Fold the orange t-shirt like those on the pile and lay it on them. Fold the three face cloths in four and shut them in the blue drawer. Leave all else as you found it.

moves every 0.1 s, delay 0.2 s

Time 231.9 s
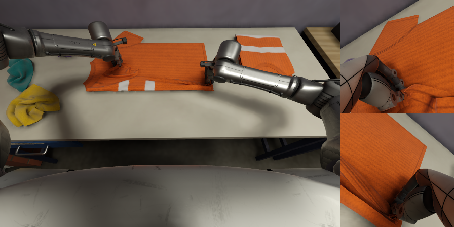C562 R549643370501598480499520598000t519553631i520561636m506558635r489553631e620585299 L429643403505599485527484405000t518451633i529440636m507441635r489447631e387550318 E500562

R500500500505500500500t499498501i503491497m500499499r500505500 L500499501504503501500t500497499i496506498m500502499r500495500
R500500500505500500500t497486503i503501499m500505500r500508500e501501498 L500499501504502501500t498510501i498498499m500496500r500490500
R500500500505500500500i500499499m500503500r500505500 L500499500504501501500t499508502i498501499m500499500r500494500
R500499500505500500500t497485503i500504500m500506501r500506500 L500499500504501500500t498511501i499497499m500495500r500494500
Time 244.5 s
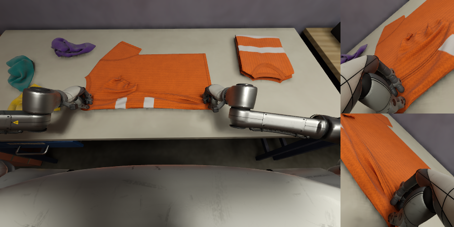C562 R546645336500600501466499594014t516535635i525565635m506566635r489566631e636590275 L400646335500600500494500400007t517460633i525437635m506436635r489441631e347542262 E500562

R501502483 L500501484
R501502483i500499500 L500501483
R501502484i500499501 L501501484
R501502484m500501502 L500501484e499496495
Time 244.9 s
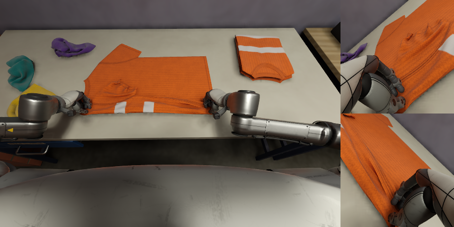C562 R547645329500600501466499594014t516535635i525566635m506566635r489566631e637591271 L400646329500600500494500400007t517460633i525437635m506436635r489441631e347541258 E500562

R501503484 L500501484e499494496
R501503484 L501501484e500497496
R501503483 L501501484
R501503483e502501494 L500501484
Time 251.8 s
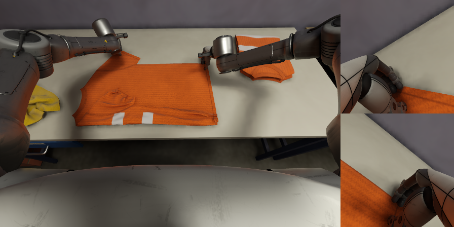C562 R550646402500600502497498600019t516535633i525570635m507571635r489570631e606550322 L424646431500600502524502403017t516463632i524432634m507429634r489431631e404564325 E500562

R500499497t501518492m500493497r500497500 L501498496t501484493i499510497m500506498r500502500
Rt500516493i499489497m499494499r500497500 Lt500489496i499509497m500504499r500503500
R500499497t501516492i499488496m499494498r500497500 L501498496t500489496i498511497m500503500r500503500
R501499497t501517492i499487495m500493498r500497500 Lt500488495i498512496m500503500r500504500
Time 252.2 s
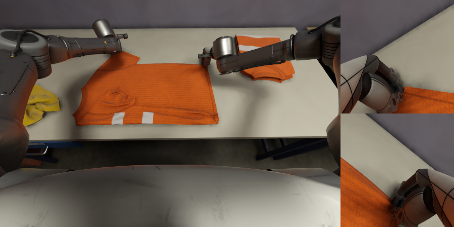C562 R550646401500600502497498600000t519549629i524564633m507565633r489567631e607550321 L424646430500600502524502403000t520447627i524438633m507438631r489434631e403564325 E500562

R501499497t501518492i499486495m500493498r500497500 L500499497t500488494i499514495m500504500r500504500
R500499497t501518491 L500499496t500487494m499504500r500504500
R500499497t501519491i498485495m500493498r500498500 Lt500487494i498515495
R500500497t501519491i497484495m500492498r500498500 L501499497t500486493m500504499r500502500
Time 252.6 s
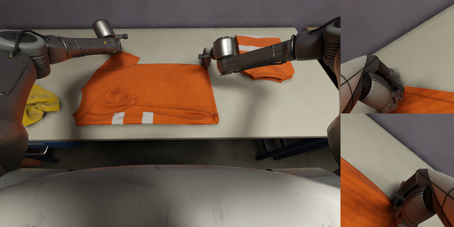C562 R550646401500600502497498600000t519549630i525564634m506564634r489563631e607550321 L424646430500600502524502403000t520446628i526438634m506442632r489439631e402564324 E500562

R500500497t501520490m500492497 L501499497t500486493i497516494r500502500
Rt502521490i498483494m499492497r500498500 Lt500487494i498515494r500502500
Rt502522490m499492497r500498500 L500500498t500488495i498514495
Rt502522489 Lt500486494i497515494r500501500
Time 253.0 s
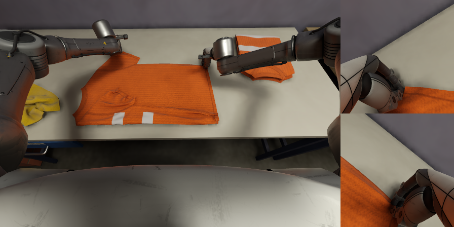C562 R550646400500600502497498600000t518548631i524564635m506563634r489561632e608550321 L424646429500600502524502403000t520446629i525439634m506444632r489441631e401563324 E500562

Rt502522489i498482493m500491496 Lt501484492i497517493m500503499r500501500
Rt502523489r500499500 Lt501483491i497518493m500504499r500502500
Rt502523489 L500500498t501483491
Rt502523489m500490496r500499500 Lt501483491
Rt502523489r500499500 Lt501482491i499519492
Rt502523488 Lt501482491i499520492m499504499r500501500
Rt502523488i496481492r500499500 Lt501482490m499504498
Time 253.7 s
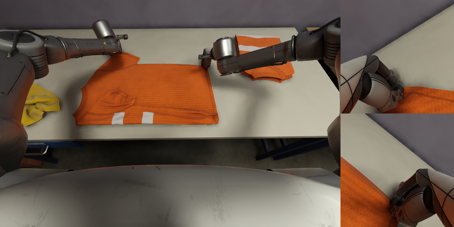C562 R550646400500600502497498600000t519549631i526563635m507563635r489559632e608550321 L424646429500600502524502403000t520446629i523438635m507445632r489444631e401563324 E500562

Rt502524488 Lt501481490m499505498r500501500
Rt502524488 Lt501481490i494518492m500504498r500501500
Rt502524488 Lt501481490r500501500
Rt502524488 Lt501481490i494519492r500501500
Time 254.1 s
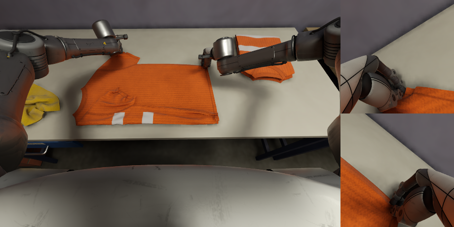C562 R550646400500600502497498600000t519549631i527563635m507563635r489557632e608550321 L424646429500600502524502403000t520445629i528440635m506447632r489445631e401563324 E500562

Rt502524487m499489495 Lt501481489
Rt502524487 Lt501481489
Rt502524487 Lt501481490i497521491
Rt502524487 Lt501481489
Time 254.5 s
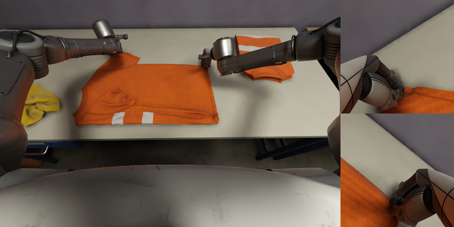C562 R550646400500600502497498600000t519549631i527563635m507563635r489557632e608550321 L424646429500600502524502403000t520445630i524438636m506448632r489446631e401563324 E500562

Rt502524487 Lt501481489
R500498499t502524487 L500497497t501481489
R500495498t502524487 L500492495t501481489
R500491497t502524487 L500485493t501481489
R500488495501501500500t502524488r500499500 L500479490501501500500t501481489
R500486494t502524488 L500476488t501481489r500501500
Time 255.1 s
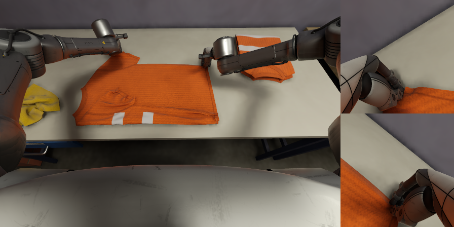C562 R550644399500600502497498600000t519549631i527563635m507562635r489557632e608549320 L424643428500600502524502403000t520445630i524438636m506448632r489446631e398561323 E500562

R500487494501500500500t502524487 L500477487501501500500t501481489
R500489495502500500500t502524487 L500478487501502500500t501481489e488485496
R501491495t502524487 L500479486501502500500t501481489e487484494
R501491493501500500500t502524487 L500478485501502500500t501481489r500498500
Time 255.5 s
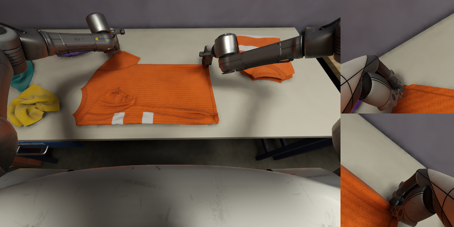C562 R550639398500600504498496600000t519549631i527563635m507562635r489557632e611546319 L424633423500600505522505403000t520445630i524438636m506448632r489447631e391555320 E500562

R500491493501500500500t502524487e501494500 L500480483501502500500t501481489
R500491492502500500500t502524487 L501480483501502500500t503486492i498519492m500501500
R500491492502500500500t502524487 L501481482501502500500t501494497i499513495m500499501
R500491493502500500500t502524487 L501480482501502500500t500503500i500508498m500496502e488487490
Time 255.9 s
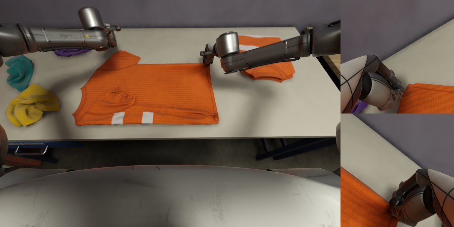C562 R550634395500600507498493600000t519549631i527563635m507562635r489556631e613542318 L424623417499600507520507402000t520445630i524438636m506448632r489445631e383548315 E500562

R501493492t502524487 L500483481501502500500t498510503i500503500m500495503e489486491
R501495494501500500500t502524487 L500488486501502500500t498509502e493493495
Rt502524487 Le499499499
Rt502524487 Lt500502500m500499500
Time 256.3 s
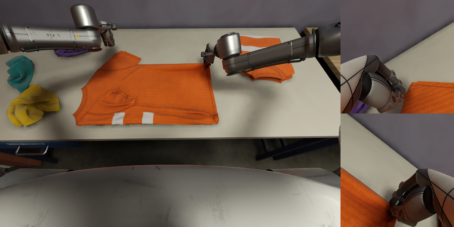C562 R550633393500600509498491600000t519549631i527563635m507562635r489556631e615543317 L424618410499600510517510402000t518454632i526441636m506443635r489445632e377544311 E500562

Rt502524487 Lt503487495i498508496m500503498
Rt502524487 L500500498t499506502i500500501m501500500
Rt502524487 Lt499507503i500502501m500502501
Rt502524487 Lt499506502
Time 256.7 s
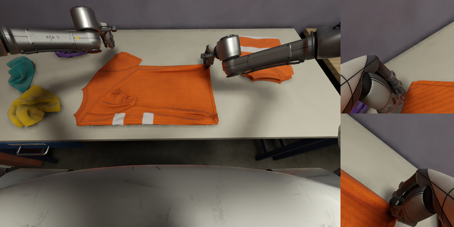C562 R550634393500600509498491600000t519549631i527563635m507562635r489556631e615544317 L424620410499600509516509402000t518452631i525442636m506444634r489445632e377545310 E500562

R500498498t502524487 Lt500500501
Rt502524487 Lm500501500
Rt502524487
Rt502524487 Lt501497500
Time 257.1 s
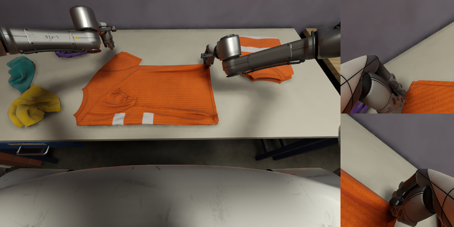C562 R550634393500600509498491600000t519549631i527563635m507562635r489556631e615544317 L424619410499600509516509402000t517458634i525445636m506445635r489445632e377545311 E500562

Rt502524487 Lt500496498i499503498m500501499
Rt502524487 Lt502483493i498510495m500505497
Rt502524487 L501500500t502484494i499506498m500504498
Rt502524487 L501503503t501490497i499501498m500500499r500498500
Rt502524487 L501508507499500500500t500500499i499497499m500494501r500496500
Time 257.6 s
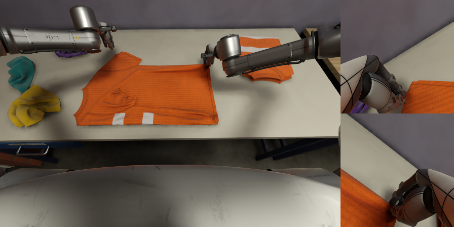C562 R550634393500600509498491600000t519549631i527563635m507562635r489556631e615544317 L424619410499600509516509402000t518456633i525448635m506448634r489445632e377545311 E500562

Rt502524487 L502511510t499508501i501492501m500492501r500493500
Rt502524487 L503513512499500500500t499506501i501495501m500495501r500496500
Rt502524487 L502513513t499507501i501493501m500494501r500495500
Rt502524487 L502513512499500500500
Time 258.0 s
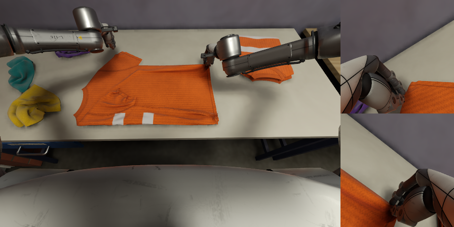C562 R550634393500600509498491600000t519549631i527563635m507562635r489556631e615544317 L425623414500600508516508402002t517459633i525441636m506441635r489439631e381548314 E500562

Rt502524487 L502512510t499506500i499494499m500493500r500494500
Rt502524487 L503511510500500500500t500501500i499499499m500498499r500498500
Rt502524487 L502512509500500500500t499503501i500496500m500496500r500496500
Rt502524487 L502511509499500500500t500502500
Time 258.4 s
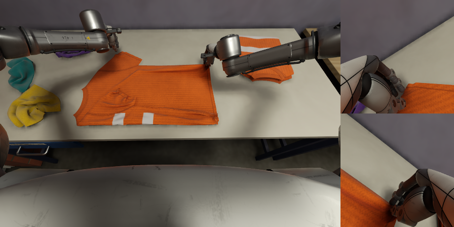C562 R550634393500600509498491600000t519549631i527563635m507562635r489556631e615543317 L426630419500600506516506401014t516465634i525435636m506435635r489434631e387553318 E500562

Rt502524487 L502510508t499505500i500494500m500494500r500494500
Rt502524487 L502510506t500502500i500498500m500498500r500498500
Rt502524487 L501510505500500500500t499504500i500496500m500496500r500496500
Rt502524487 L501509504499500500500t500502500i500498500m500498500r500499500e514506507
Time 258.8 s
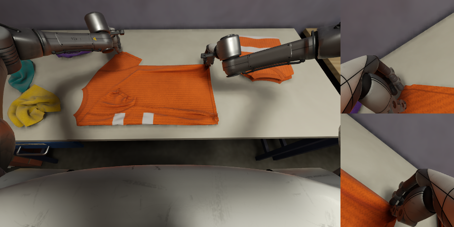C562 R550634393500600509498491600000t519549631i527563635m507562635r489556631e615543317 L427635423500600504516504401022t515468634i525430636m506430635r489429631e392556320 E500562

Rt502524487 L500509503t499505500i500495500m500495500r500495500e514505508
Rt502524487 L501509502499500500500t500502500i500499500m500499500r500499500
Rt502524487 L501508501t499504500i500496500m500496500r500496500
Rt502524487 L500508500t499506500i500494500m500494500r500494500
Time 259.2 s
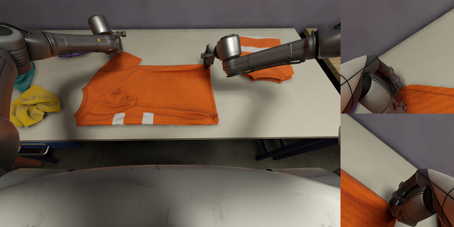C562 R550634393500600509498491600000t519549631i527563635m507562635r489556631e615543317 L427640425500600502516502401030t515472634i525426636m506426635r489425631e396558322 E500562

Rt502524487 L500508499t499506500m500493500r500493500
Rt502524487 L500507498i500496500m500496500
Rt502524487 L500506498
Rt502524487 L500506498t500501500
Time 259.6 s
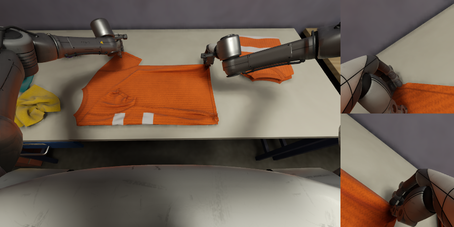C562 R550634392500600509498491600000t519549631i527563635m507562635r489556631e615543317 L427644426500600502516502401041t514478634i525420636m506420635r489419631e397561322 E500562

Rt502524487 L500506499
Rt502524487 L500506499
Rt502524487 L500504498
Rt502524487 L501502498
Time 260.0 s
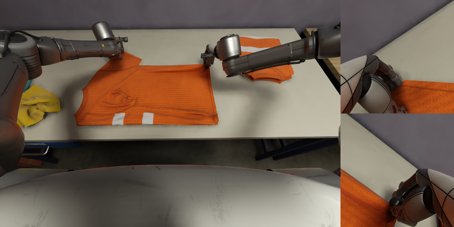C562 R550634392500600509498491600000t519549631i527563635m507562635r489556631e615543317 L427647426500600502516502401043t514479634i525420636m506420635r489419631e398563322 E500562

Rt502524487
Rt502524487
Rt502524487
Rt502524487 Lt500501500
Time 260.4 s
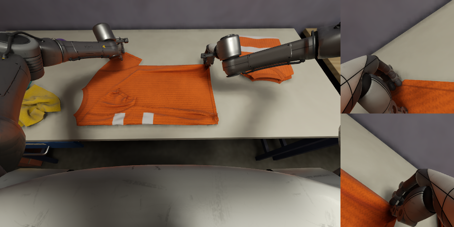C562 R550634393500600509498491600000t519549631i527563635m507562635r489556631e615544317 L427647426500600502516502401043t514479634i525420636m506420635r489419631e398564323 E500562

Rt502524487 Lt500498500i500502500r500503500
Rt502524487 L500502497t501492499i499505499m500502500r500507500
Rt502524487 Lt501483497i499510498m500505499
Rt502524487 L500501497t502473493i499515497m500508498
Rt502524487 L500501497t503471490i499516496m500510497r500503500
Rt502524487 L500500497t501481493m500508498r500504500
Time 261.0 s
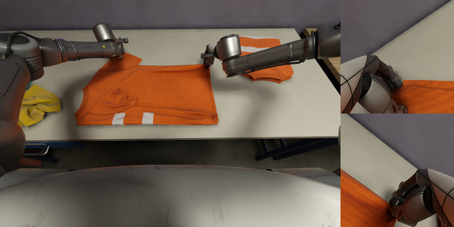C562 R550634393500600509498491600000t519549631i527563635m507562635r489556631e615544317 L427647426500600502516502401027t516468633i524427634m506423635r489425631e398564323 E500562

Rt502524487 L500499497t499493499i500506499m500506500r500506500
Rt502524487 L500499496t498500501i500503500m500502501r500505500
Rt502524487 Lt498501502m500502501r500505500
Rt502524487 L500499497t498504502i500503500r500505500
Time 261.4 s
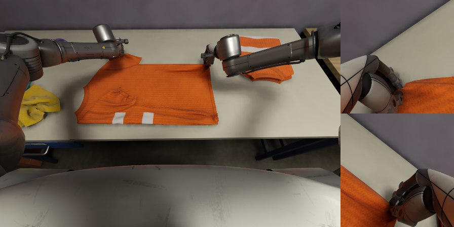C562 R550634393500600509498491600000t519549631i527563635m507562635r489556631e615543317 L427648425500600502516502401000t519451628i524436633m506433633r489431632e397564322 E500562

Rt502524487 Lt498504503i500502501m500501501
Rt502524487 L501499497t498505502i500500501r500503500
Rt502524487 Lt499500500i500502500m500502500r500502500
Rt502524487 L500500497t499500500i500501500m500502500r500503500
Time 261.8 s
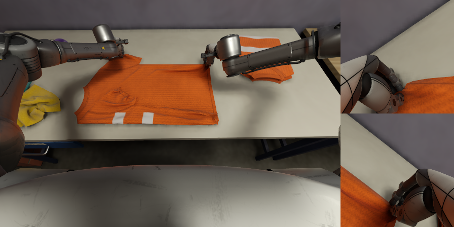C562 R550634393500600509498491600000t519549631i527563635m507562635r489556631e615543317 L427647424500600502516502401003t518455631i524438634m506434634r489436632e397564322 E500562

Rt502524487 L500500497t500494499i500504499m500503500
Rt502524487 L500500497t500490496i499506498m500504499
Rt502524487 L500500497t501482492i498510496m500506498r500501500
Rt502524487 L500500497t501482492i498511496m500506498r500501500
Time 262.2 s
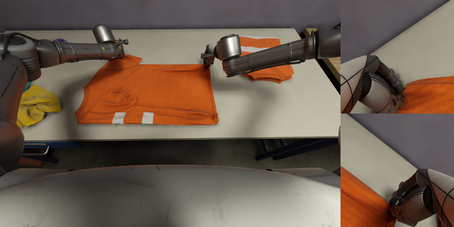C562 R550634393500600509498491600000t519549631i527563635m507562635r489556631e615543317 L427648424500600502516502401000t518454631i524439634m506436634r489439632e396564321 E500562

Rt502524487 L500500497t502480490i498514495m500505498r500501500
Rt502524487 L500500497t502479489i498515494m500505498r500502500
Rt502524487 Lt502479490i498516494
Rt502524487 Lt502480491i498515494r500502500
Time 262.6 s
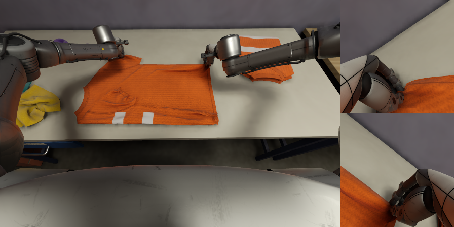C562 R550634393500600509498491600000t519549631i527563635m507562635r489556631e615543317 L427647423500600502516502401000t518452631i524439634m507440633r489440632e396564321 E500562

Rt502524487 Lt502479490i498516494
Rt502524487 Lt502478489i498517493m499506498
Rt502524487 Lt502477489i498518493r500501500
Rt502524487 Lt502477489
Rt502524487 Lt502477489m500506498r500501500
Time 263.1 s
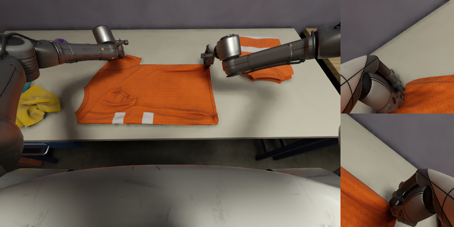C562 R550634393500600509498491600000t519549631i527563635m507562635r489556631e615544317 L427647423500600502516502401000t518452631i526439635m506441633r489442632e396564321 E500562

Rt502524487 Lt502476488i496518492m500507497r500502500
Rt502524487 Lt502476488
Rt502524487 Lt502476488
Rt502524487 Lt502476487
Rt502524487 Lt502476487
Rt502524487 Lt502476487
Rt502524487 L501500498t502476487
Rt502524487 L501497497t502476487
Rt502524487 L501493496t502476487
Rt502524487 L500488494t502476487
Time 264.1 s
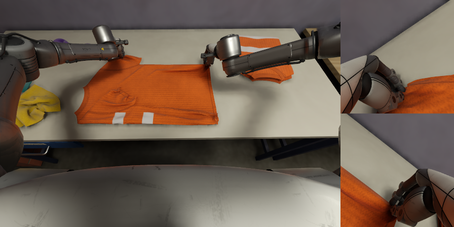C562 R550634393500600509498491600000t519549631i527563635m507562635r489556631e615544317 L427647423500600502516502401000t518451631i527440635m506441634r489444632e395563321 E500562

Rt502524487 L500483493501501500500t502476488
Rt502524487 L500482492t502476488
Rt502524487 L500483491t502476487m500507497e494488499
Rt502524487 L500483491501501500500t502476487i495519492r500501500e493488498
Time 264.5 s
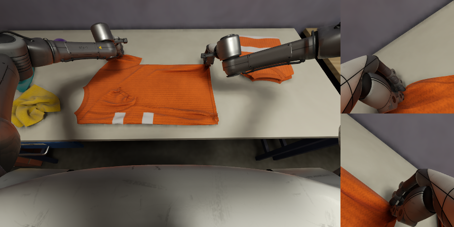C562 R550634392500600509498491600000t519549631i527563635m507562635r489556631e615543317 L428642421500600503515503401000t519451631i527439635m506441634r489444632e391560319 E500562

Rt502524487 L501483490t502476487
Rt502524487 L500484489501501500500t502476487
Rt502524487 L500484489501501500500t502475487m499508497
Rt502524487 L500485489501501500500t502475487
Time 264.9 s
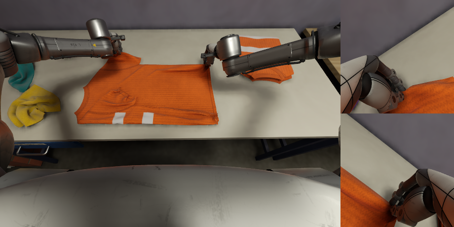C562 R550634393500600509498491600000t519549631i527563635m507562635r489556631e615543317 L428635417500600505514505401000t519451632i527440635m507442634r489445632e386554317 E500562

Rt502524487 L500485488501501500500t502475487
Rt502524487 L501488489t503475487
Rt502524487 L500491492500501500500t503475487i494519492r500501500
Rt502524487 L500495495t503475487
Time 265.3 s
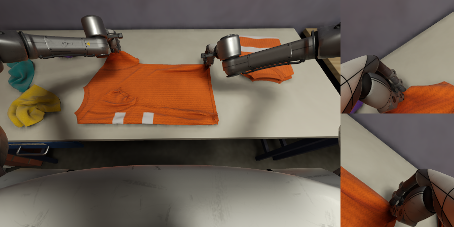C562 R550634393500600509498491600000t519549631i527563635m507562635r489556631e615544317 L428629412500600507513507401000t518451632i527440635m506442634r489445632e381551314 E500562

Rt502524487 Lt503475487
Rt502524487 Lt502475487i497520491
Rt502524487 Lt502475487
Rt502524487 Lt502475487
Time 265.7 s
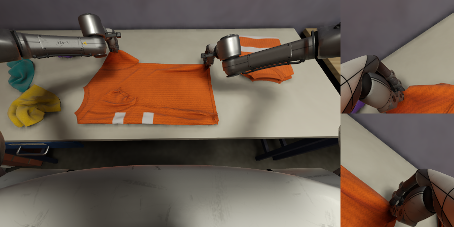C562 R550634393500600509498491600000t519549631i527563635m507562635r489556631e615544317 L427628411500600507512507401000t519450632i524439636m506443634r489446632e380550313 E500562

Rt502524487 Lt502476487i491516492m500508496
Rt502524487 Lt502476487i490515493
Rt502524487 Lt502477488i491516493
Rt502524487 Lt502477488i494521491
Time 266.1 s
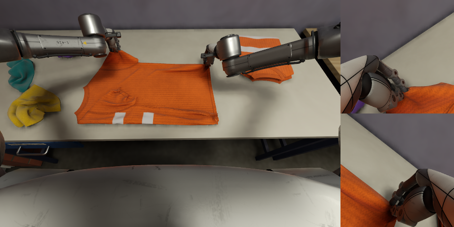C562 R550634393500600509498491600000t519549631i527563635m507562635r489556631e615544317 L428628412500600507512507401000t519448631i529441635m506442634r489446632e380550313 E500562

Rt502524487 Lt502477488
Rt502524487 Lt502477488i498523490
Rt502524487 Lt502477488
Rt502524487 Lt502477488
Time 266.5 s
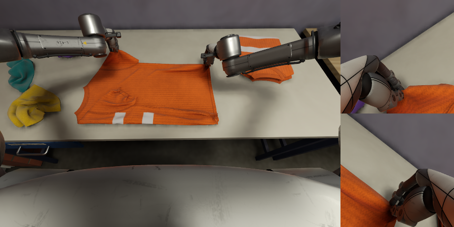C562 R550634393500600509498491600000t519549631i527563635m507562635r489556631e615544317 L428628411500600506512506401000t519448631i522437637m506442634r489446632e380550313 E500562

Rt502524487 Lt502477487
Rt502524487 Lt502477487
Rt502524487 Lt502477487
Rt502524487 Lt502477487
Rt502524487 Lt502477487
Rt502524487 Lt502476487
Rt502524487 Lt502476487
Rt502524487 L500496496501500500500t502476487
R501499498t502524487 L501492492501501500500t502476487
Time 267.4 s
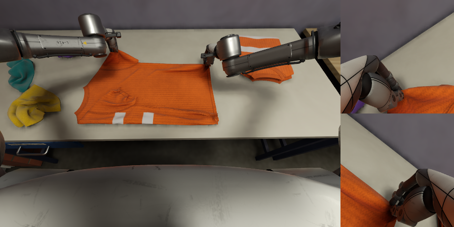C562 R550634393500600509498491600000t519549631i527563635m507562635r489556631e615544317 L428628411500600507512506401000t519449631i519438636m506443634r489446632e380550313 E500562

R501498496501500500500t502524487 L500487487502501500500t502476487
R501497495t502524487 L500484482502502500500t502476487
R501497493502500500500t502524487 L500484480502502500500t502476487e489490491
R500496493t502524487 L500485479502502500500t502476487e489489490
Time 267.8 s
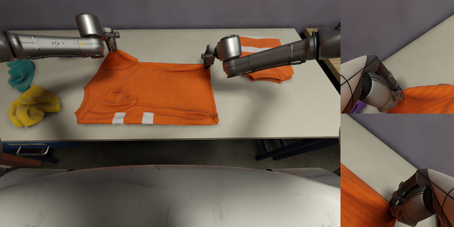C562 R550633391500599510498490599000t519549631i527563635m507562635r489556631e616544316 L428622406500600510510510401000t519449631i519438636m506443634r489446632e376548310 E500562

R500496492502500501500t502524487 L501486479502502500500t502476487
R501495490502500501500t502524487 L501487478502502500500t502476487
R501495488503500500500t502524487 L501489477502503500500t502476487
R500494488503500500500t502524487 L500489476503503500500t502476487
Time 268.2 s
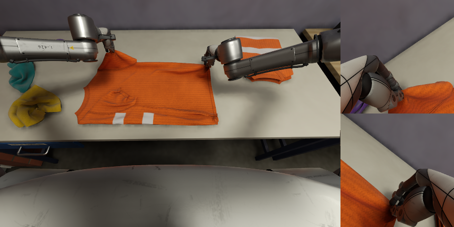C562 R550633389499599513498487599000t519549631i527563635m507562635r489556631e618545314 L428618398500599513508513401000t519449631i519438636m506443634r489446632e370545304 E500562

R500495488503501500500t502524487 L500491475503502500500t502476487
R501496488503501500500t502524487 L501493475502502499500t502476487
R501497488503500500500t502524487 L501495476502503499500t502476487
R501498488503500500500t502524487 L500496475503503500500t502476487e489498486
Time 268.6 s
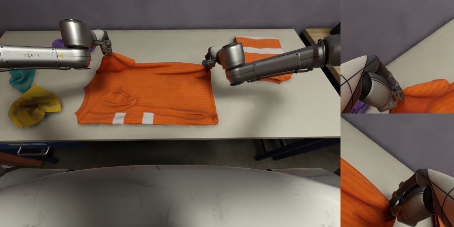C562 R550631384500598517499483598000t519550631i527563635m507562635r489556631e621546312 L428614388501598517504517402000t519449631i519438636m506443634r489446632e364544297 E500562

R500500487503500500500t502524487e503503498 L500498474503503500500t502476487e492498487
R501500487503500500500t502524487 L501500474503503500500t502476487
R501500488503500500500t502524487 L501501474503502500500t502476487
R501501488503500500500t502524487 L500503474502502500500t502476487
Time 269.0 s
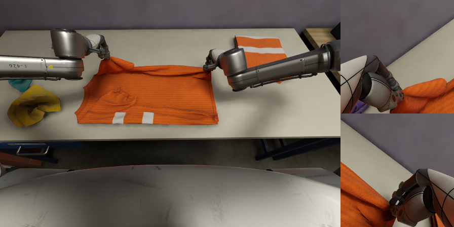C562 R550630379500598522499478598000t519550631i527563635m507562635r489556631e623546310 L428613378501598522500522402000t519449631i519438636m506443634r489446632e359543290 E500562

R500501488503500500500t502524487 L500504475502503500500t502476487
R500501488503500500500t502524487 L501505476503503500500t502476487
R500502488503500500500t502524487 L501507476503502500500t502476487
R500504489t502524487 L501510476502502500500t502476487
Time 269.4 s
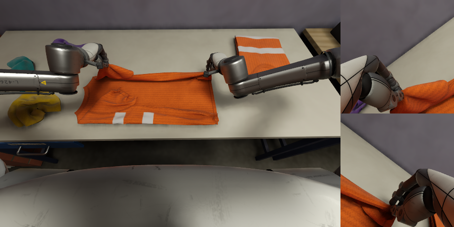C562 R550630375500596526499474596000t519550631i527563635m507562635r489556631e625549308 L428615368502596526497526404000t519449631i519438636m506443634r489446632e355545283 E500562

R500505489502500500500t502524487 L500511477502503500500t502476487e495505489
R500505489503500500500t502524487 L500512478503503500500t502476487e496506490
R501506489503500500500t502523487 L501513479t502476487
R501506490503500501500t502523488 L501515479502502500500t502476487
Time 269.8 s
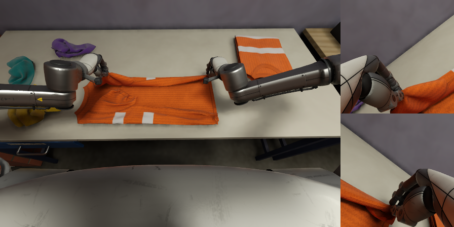C562 R550633370500595531499469595000t519550631i527563635m507562635r489556631e626553307 L428620357503595531493531405000t519449631i519438636m506443634r489446632e353547277 E500562

R501507491502500501500t502523488 L500516480502502500500t502476487
R501507492502501500500t502523488e498506501 L500517482502502500500t502476487
R500508492502501500500t502523488e498507501 L500518483502502500500t502476487
R500509492502500500500t502523488 L500519483502502499500t502476487
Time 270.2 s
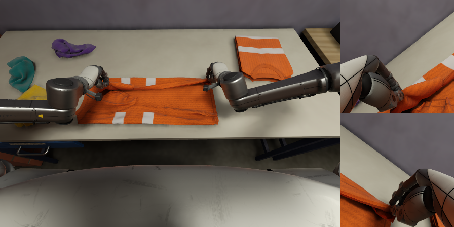C562 R550636367500594534500466594000t519550631i527563635m507562635r489556631e627556306 L428627350503594533491534406000t519449631i519438636m506443634r489446632e351552273 E500562

R501510492t502523488 L501519485t502476487
R501510493502500500500t502523488 L501520486501501500500t502476487
R501511494t502523488 L501521487502501500500t502476487
R500512494501500500500t502523488 L500521488502502500500t502476487e502513498
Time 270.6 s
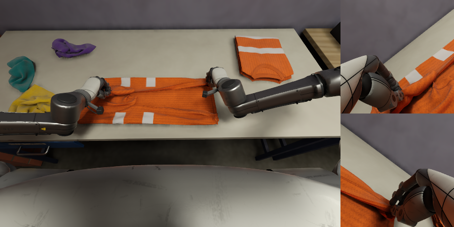C562 R550640364500593536500464593000t519550631i527563635m507562635r489556631e627561305 L428635344505593535489535407000t519449631i519438636m506443634r489446632e351559270 E500562

R500511495501500500500t502523488 L500518491t502476487
R500508496501500500500t502523488 L500513494t502476487
R501504498t502523488 L501507496t502476487
Rt502523488 Lt502476487
